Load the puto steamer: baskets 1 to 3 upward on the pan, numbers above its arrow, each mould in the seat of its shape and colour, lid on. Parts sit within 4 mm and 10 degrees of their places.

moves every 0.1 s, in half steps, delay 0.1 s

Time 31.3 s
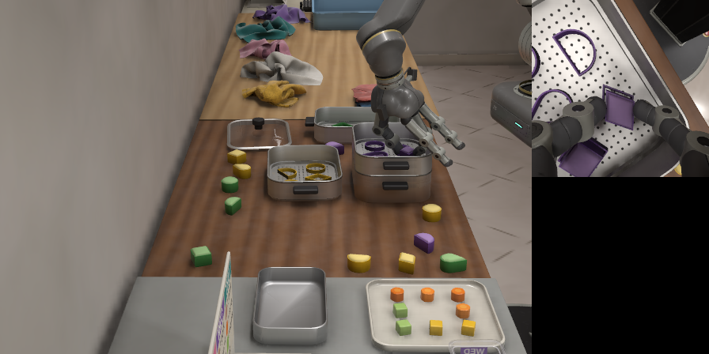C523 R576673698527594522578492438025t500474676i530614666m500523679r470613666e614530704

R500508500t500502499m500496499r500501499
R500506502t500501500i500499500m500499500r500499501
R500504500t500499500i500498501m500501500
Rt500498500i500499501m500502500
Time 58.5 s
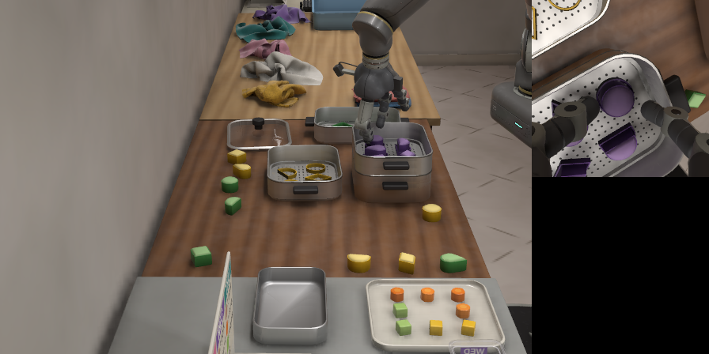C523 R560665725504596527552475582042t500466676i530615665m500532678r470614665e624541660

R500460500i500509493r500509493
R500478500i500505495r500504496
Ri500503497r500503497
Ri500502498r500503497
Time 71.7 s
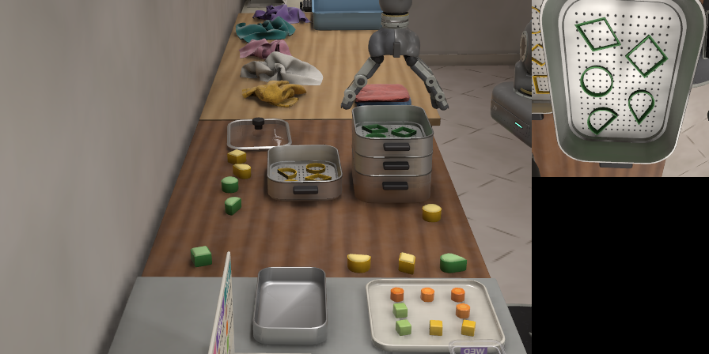C523 R568648709500600499600500496152t500402673i530621661m500595676r470619661e641537660

Ri500507494r500507495
Rr500504497
Ri500505496r500503498
Ri500503497m500499500
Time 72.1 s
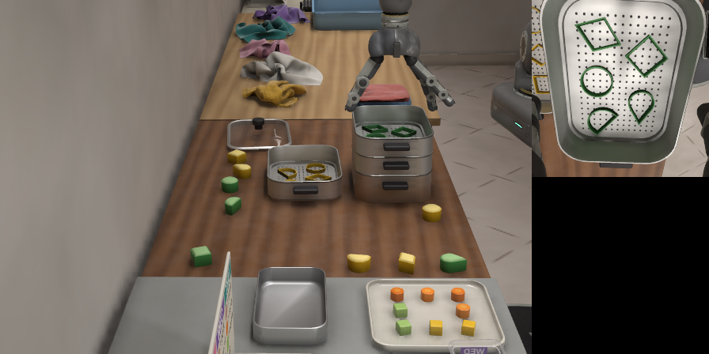C523 R568648709500600500600500496152t500407676i530621661m500591678r470625657e641537660

R499496498t500508500i500505496m500491500
R495492495500498500500t500512500m500488500
R485490486502490500500t500511499m500490499
R470490472502482499500t500509499m500490499
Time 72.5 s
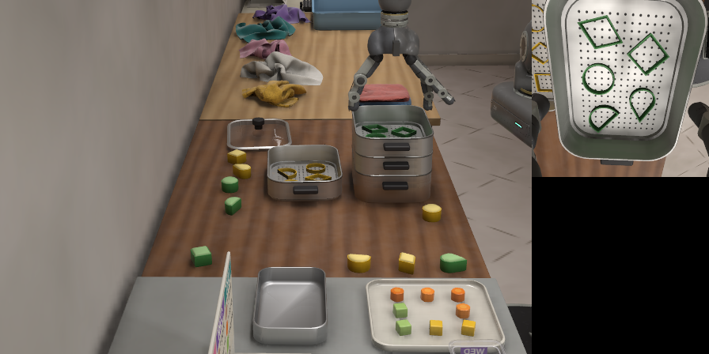C523 R566647708500600500600500499137t500418677i530623659m500579679r470625657e642537660

R458494461504478499500t500507499m500489499
R449498455506474499500t500507500m500488500
R446502450506470499500t500507500m500488500
R444506450504470501500t500507500m500487500e474508496
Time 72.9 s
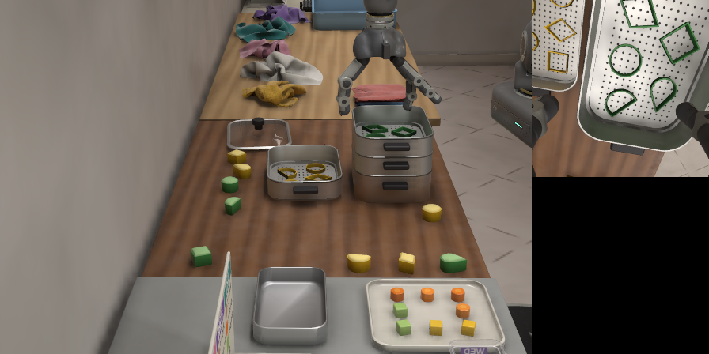C523 R555646698501600505598498520115t500427676i530623659m500565678r470625657e638539657

R444506450504470501500t500507500m500488500e474510496
R444506450504470501500t500508499m500488500
R446508450503470503500t500509499m500488500
R446510450505470503500t500509500m500488500
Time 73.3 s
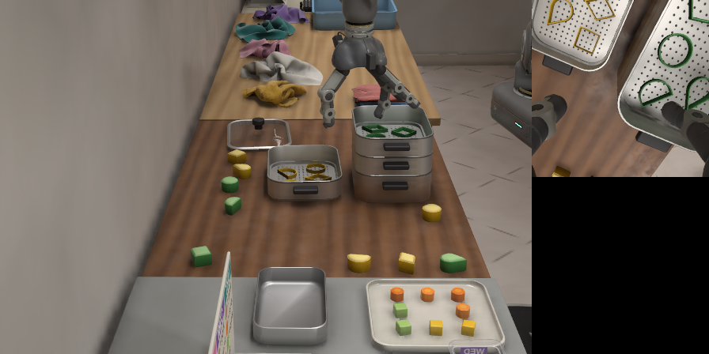C523 R543648687499600508591497542091t500436676i530623659m500550678r470625657e631542655

R446510450505470503500t500510500m500488500
R444512450503470503500t500510500m500488500
R446512452503470505500t500510500m500490500
R446512452503470505500t500511500m500495500
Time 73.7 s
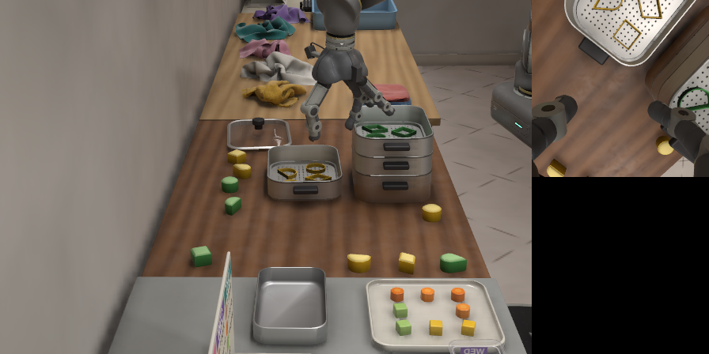C523 R529651674495599512577496564063t500448676i530623659m500534678r470625657e625548651

R446512450503472505500t500512500m500496500
R446514450505472505500t500512500m500498500
R446514452505470505500t500512500
R448514452503470505500t500502499m500496499
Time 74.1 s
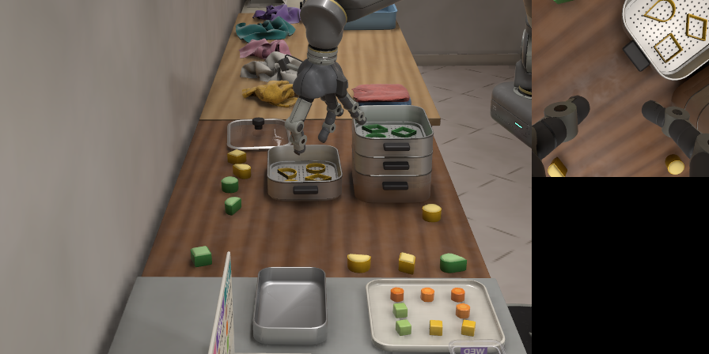C523 R518654664490598514562495578049t500460676i530623659m500532678r470625657e618554648

R448514452501470504500t500508498i500499501m500485496r500497503
R446514452503470505500t500501500i500502498m500499500r500499500
R446516452502472507500t500508499i500500499m500493498r500498502
R448518451502472507500t500502501i500502498m500508502r500502498
